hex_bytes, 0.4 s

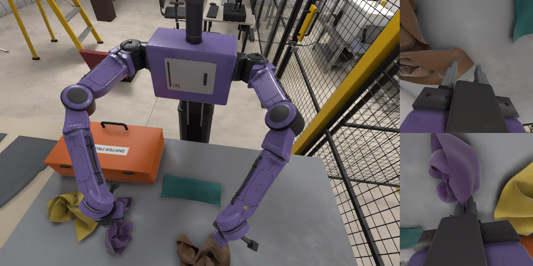R -288 789 183, 0 100 1, -99 0 -12, 9. L 118 774 125, 0 100 0, 69 0 72, 42. Base. Camera 1657, 4 78 62, 100 -4 0

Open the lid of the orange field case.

800800800800800800F297F87EE80B8007FE7C5960800800800
